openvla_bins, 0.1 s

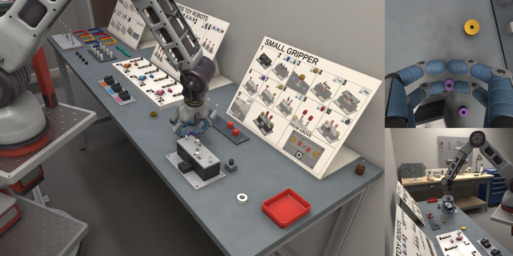R -10 9 1026, -10 59 80, 95 -18 25, 1, tips 18 -11 128, 18 6 127, -18 14 130, -18 -14 130. Camera 619, 0 -83 -56

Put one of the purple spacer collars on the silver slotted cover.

128 128 128 128 128 128 2 128 128 128 128 128 128 128 128 128 128 128 128
